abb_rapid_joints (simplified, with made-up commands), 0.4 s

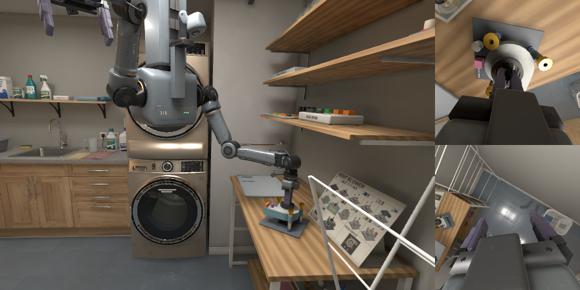R joints 152 -2 114 79 75 40 -165, 508 -500 1645, 43 0 -90, 0 -100 0, 94. L joints 23 7 21 68 -40 -93 28, 535 380 1019, 0 0 -100, 17 -98 0, 14. Torso joints 780. Base. Camera 1054 -633 1515, -71 68 -19, 69 72 3
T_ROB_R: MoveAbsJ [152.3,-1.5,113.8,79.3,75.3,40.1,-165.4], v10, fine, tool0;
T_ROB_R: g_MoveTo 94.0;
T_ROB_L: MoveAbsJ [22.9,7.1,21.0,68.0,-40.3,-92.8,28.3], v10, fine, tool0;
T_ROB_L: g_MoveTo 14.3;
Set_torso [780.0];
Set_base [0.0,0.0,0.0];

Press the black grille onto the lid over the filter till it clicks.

T_ROB_R: MoveAbsJ [152.4,-1.4,113.9,79.0,75.4,40.4,-165.1], v10, fine, tool0;
T_ROB_L: MoveAbsJ [22.7,7.3,20.6,67.9,-40.0,-92.1,28.3], v20, fine, tool0;
T_ROB_L: g_MoveTo 0.0;
Set_torso [778.7];
Set_base [0.0,0.2,0.0];
